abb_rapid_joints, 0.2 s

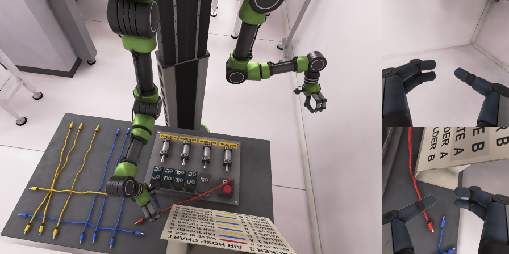R joints 33 2 93 20 -107 -31, 504 -347 124, 64 33 -69, 76 -22 60, 31, tips 0 -25 130, 12 23 130, -12 23 131. L joints 63 -9 119 20 -99 -74, 384 479 244, 87 -17 -47, -44 21 -88, 31, tips 0 24 129, 12 -24 130, -12 -24 130. Torso joints 780. Base. Camera 686 -305 1073, -46 21 -86, 38 92 2
T_ROB_R: MoveAbsJ [32.8,2.3,92.6,20.3,-106.9,-31.3], vmax, fine, tool0;
T_ROB_R: g_MoveTo 30.6;
T_ROB_R: Set_thumb [0.0,-24.7,129.7];
T_ROB_R: Set_index [11.5,23.1,130.3];
T_ROB_R: Set_middle [-11.5,22.9,130.5];
T_ROB_L: MoveAbsJ [63.4,-8.9,119.5,20.2,-99.1,-73.6], vmax, fine, tool0;
T_ROB_L: g_MoveTo 30.7;
T_ROB_L: Set_thumb [0.0,24.2,129.4];
T_ROB_L: Set_index [11.5,-23.5,130.1];
T_ROB_L: Set_middle [-11.5,-23.5,130.1];
Set_torso [780.4];
Set_base [0.0,0.0,0.0];

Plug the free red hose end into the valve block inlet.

T_ROB_R: MoveAbsJ [27.7,8.2,86.1,2.3,-109.1,-37.2], vmax, fine, tool0;
T_ROB_R: Set_thumb [0.0,-24.5,130.1];
T_ROB_R: Set_index [11.5,23.4,130.4];
T_ROB_R: Set_middle [-11.5,23.2,130.6];
T_ROB_L: MoveAbsJ [63.5,-8.9,119.5,20.3,-99.1,-73.7], vmax, fine, tool0;
T_ROB_L: g_MoveTo 31.1;
T_ROB_L: Set_thumb [0.0,24.4,129.5];
T_ROB_L: Set_index [11.5,-23.8,130.3];
T_ROB_L: Set_middle [-11.5,-23.8,130.3];
